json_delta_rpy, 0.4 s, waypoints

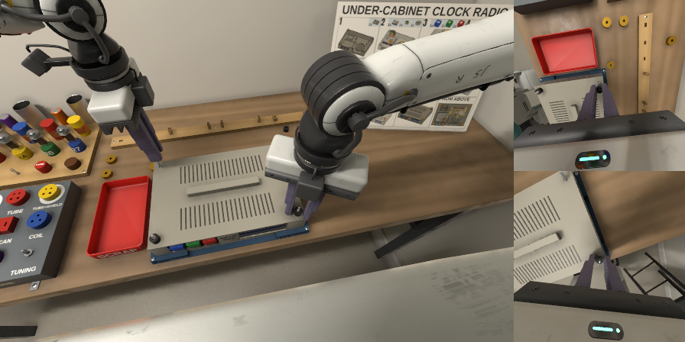R 306 -122 74, 0 0 -100, -48 -88 0, 24. L 471 147 109, 0 0 -100, 100 3 0, 14. Base. Head -10 55. Camera 141 -12 464, 56 -10 -82, -17 -99 0

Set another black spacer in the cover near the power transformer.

{"right": {"position": {"x": 0.0, "y": -0.5, "z": -0.2}, "rotation": {"roll": 0.0, "pitch": -0.1, "yaw": 0.0}}, "left": {"position": {"x": -3.3, "y": 4.6, "z": -6.0}, "rotation": {"roll": 0.3, "pitch": 0.3, "yaw": 0.6}, "grip": 0.00}, "base": {"forward": -0.6, "left": 0.0, "turn_left": 0.0}}
